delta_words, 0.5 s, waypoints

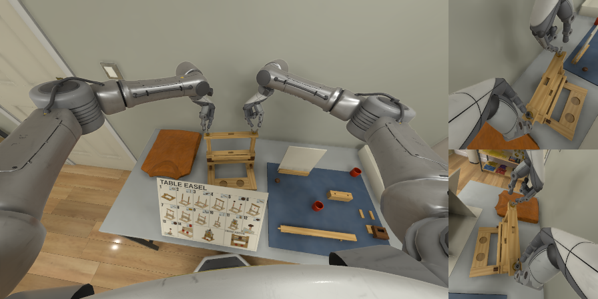R 142 523 558, 25 90 -35, -81 39 43, 9, tips 16 32 134, 17 68 135, 7 47 81, -11 43 71. L -80 522 543, -9 88 -46, -43 -45 -78, 9, tips 16 -33 134, 17 -68 135, 7 -47 80, -11 -43 71. Base. Camera 824, 0 79 62, 100 0 0

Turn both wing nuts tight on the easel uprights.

R down 7 near 3 tipaway 3 ccw 67 tipleft 12 close 1t500502501i499501501m500500499r500500500 L left 2 down 8 near 2 tipnear 5 ccw 67 tipleft 12 close 1t500499501i499501499m500500500r500500500 B500500500
